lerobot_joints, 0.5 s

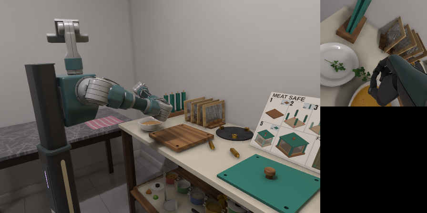R joints 64 16 -68 95 26 -105 85, 589 9 83, 0 0 -100, 90 -44 0, 0, tips 18 40 106, 20 51 108, 6 43 67, -10 40 59, -21 39 54. Torso joints 644. Base. Camera -413 -911 476, 73 64 -24, 64 -76 -5
{"j1.pos": 63.7, "j2.pos": 16.4, "j3.pos": -67.5, "j4.pos": 94.5, "j5.pos": 26.4, "j6.pos": -105.3, "j7.pos": 85.3, "grip.pos": 0, "thumb_x.pos": 17.8, "thumb_y.pos": 39.8, "thumb_z.pos": 106.0, "index_x.pos": 20.0, "index_y.pos": 50.8, "index_z.pos": 107.6, "middle_x.pos": 6.3, "middle_y.pos": 43.4, "middle_z.pos": 67.0, "ring_x.pos": -9.5, "ring_y.pos": 39.9, "ring_z.pos": 59.3, "little_x.pos": -21.1, "little_y.pos": 39.2, "little_z.pos": 53.8, "t1.pos": 643.6, "forward.pos": 0.0, "left.pos": 0.0, "turn_left.pos": 0.0}

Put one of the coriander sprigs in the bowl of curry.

{"j1.pos": 57.6, "j2.pos": 27.5, "j3.pos": -67.1, "j4.pos": 113.1, "j5.pos": 26.7, "j6.pos": -110.4, "j7.pos": 89.5, "grip.pos": 0, "thumb_x.pos": 18.5, "thumb_y.pos": 43.2, "thumb_z.pos": 103.8, "index_x.pos": 20.4, "index_y.pos": 47.3, "index_z.pos": 105.4, "middle_x.pos": 6.3, "middle_y.pos": 44.4, "middle_z.pos": 63.9, "ring_x.pos": -10.5, "ring_y.pos": 41.3, "ring_z.pos": 57.8, "little_x.pos": -20.6, "little_y.pos": 40.0, "little_z.pos": 52.7, "t1.pos": 643.4, "forward.pos": -0.1, "left.pos": 0.0, "turn_left.pos": 0.0}
